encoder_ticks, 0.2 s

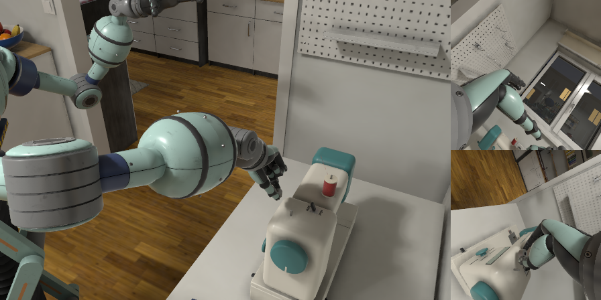R joints 115 45 -127 90 100 -27 -32, 676 -239 330, 41 -22 -88, 43 90 -2, 6, tips 15 32 124, 15 63 126, 6 44 68, -10 42 60. L joints 42 31 0 115 79 -51 59, 555 174 632, 15 -99 -2, -92 -13 -38, 96, tips 15 12 123, 21 -106 124, 4 -106 125, -13 -107 122. Torso joints 466. Camera 390 -830 881, 23 79 -57, 96 -28 0
3354,2555,600,3073,3185,1737,1687,6,15,32,124,15,63,126,6,44,68,-10,42,60,2528,2405,2053,3359,2943,1470,2715,96,15,12,123,21,-106,124,4,-106,125,-13,-107,122,466

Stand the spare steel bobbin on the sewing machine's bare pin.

3308,2577,651,3019,3233,1705,1584,0,16,37,123,16,57,125,6,44,68,-10,42,61,2526,2407,2056,3360,2946,1470,2714,96,15,12,123,21,-106,124,4,-106,125,-13,-107,122,466
